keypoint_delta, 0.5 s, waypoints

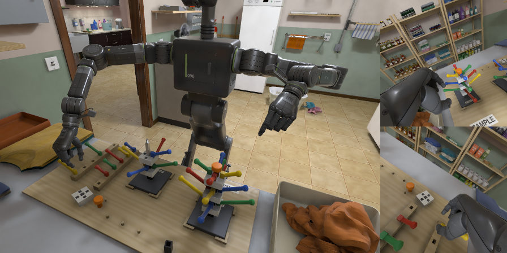R -441 541 634, 18 98 -6, -31 0 -95, 16, tips 15 25 124, 15 69 126, 6 43 74, -9 40 66, -21 39 59. L 235 332 554, -41 91 -8, 40 26 88, 18, tips 15 -24 124, 16 -70 125, 6 -44 74, -10 -40 66, -22 -39 60. Base. Camera 644, 1 50 86, 100 -2 0

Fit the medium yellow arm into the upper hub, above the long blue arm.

R476533506504499496490500493t500500500i500500500m500500500r500500500l500500500 L500500500498499495502502503t500500500i500500500m500500500r500500500l501500499 B500500500
